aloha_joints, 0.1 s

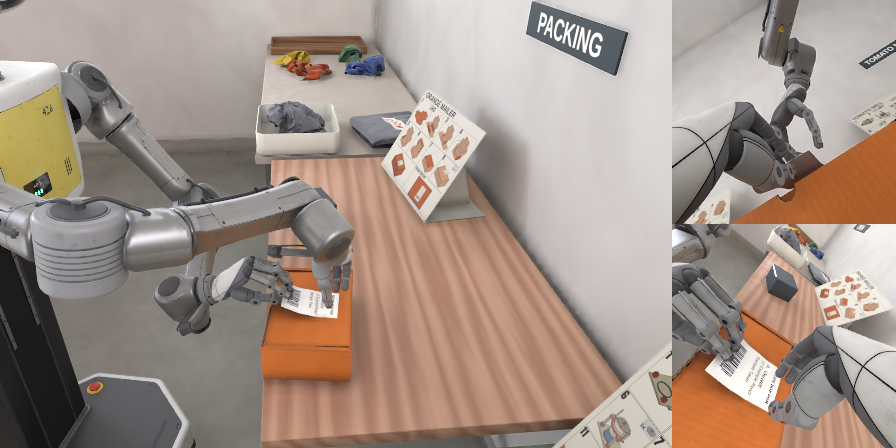R joints 81 44 -80 82 116 -51 -47, 707 -79 129, 5 0 -100, 1 100 0, 32, tips 15 27 134, 24 75 135, 7 75 135, -11 75 131. L joints 37 12 -78 82 -70 -86 103, 615 -64 107, 94 6 -34, -34 -2 -94, 0, tips 17 -43 134, 25 -56 135, 6 -57 135, -12 -57 131. Torso joints 718. Base. Camera 807 -876 756, -10 86 -51, 99 12 1
[0.646, 0.210, -1.354, 1.436, -1.229, -1.495, 1.806, 0.00, 0.017, -0.043, 0.134, 0.025, -0.056, 0.135, 0.006, -0.057, 0.135, -0.012, -0.057, 0.131, 1.406, 0.776, -1.394, 1.434, 2.019, -0.882, -0.827, 0.31, 0.015, 0.027, 0.134, 0.024, 0.075, 0.135, 0.007, 0.075, 0.135, -0.011, 0.075, 0.131, 0.718, 0.000, 0.000, 0.000]

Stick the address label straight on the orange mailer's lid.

[0.646, 0.210, -1.354, 1.435, -1.229, -1.495, 1.806, 0.00, 0.015, -0.047, 0.132, 0.024, -0.052, 0.134, 0.006, -0.055, 0.134, -0.012, -0.057, 0.131, 1.381, 0.730, -1.405, 1.418, 1.982, -0.843, -0.813, 0.31, 0.015, 0.027, 0.134, 0.024, 0.075, 0.135, 0.007, 0.076, 0.135, -0.011, 0.075, 0.131, 0.718, 0.000, 0.000, 0.000]
